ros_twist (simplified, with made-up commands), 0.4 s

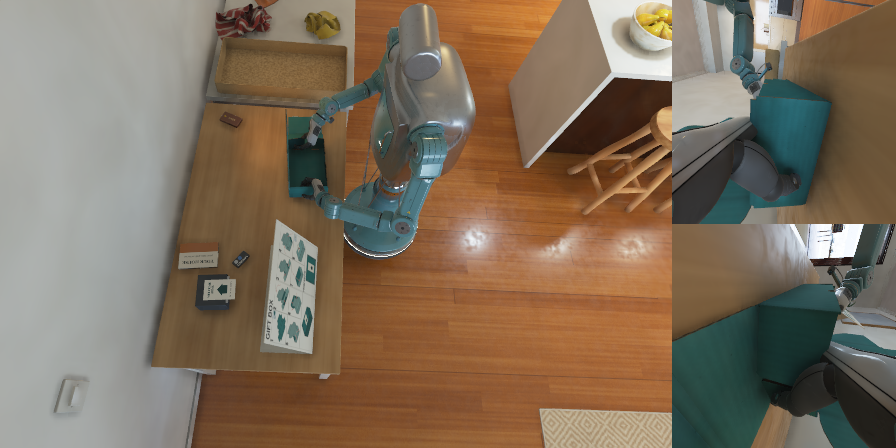R 451 -138 26, 76 -5 -65, 7 100 0, 0, tips 14 39 124, 22 50 125, 5 54 126. L 444 109 36, 65 -26 -72, 15 97 -22, 21, tips 16 -30 123, 21 -67 126, 4 -65 125. Base. Camera 500 929 1544, -10 -40 -91, -99 12 6

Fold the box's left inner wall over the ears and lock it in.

right_twist: {linear: {x: 0.000, y: 0.000, z: 0.000}, angular: {x: 0.00, y: 0.00, z: 0.00}}
right_gripper: {position: 0.000}
right_thumb: {thumb_x: 0.000, thumb_y: 0.000, thumb_z: 0.000}
right_index: {index_x: 0.000, index_y: 0.000, index_z: 0.000}
right_middle: {middle_x: 0.000, middle_y: 0.000, middle_z: 0.000}
left_twist: {linear: {x: -0.001, y: 0.001, z: -0.031}, angular: {x: 0.00, y: 0.00, z: 0.00}}
left_gripper: {position: 0.004}
left_thumb: {thumb_x: 0.002, thumb_y: -0.012, thumb_z: -0.005}
left_index: {index_x: 0.000, index_y: 0.006, index_z: -0.003}
left_middle: {middle_x: 0.002, middle_y: 0.003, middle_z: -0.002}
cmd_vel: {linear: {x: 0.000, y: 0.000}, angular: {z: 0.000}}
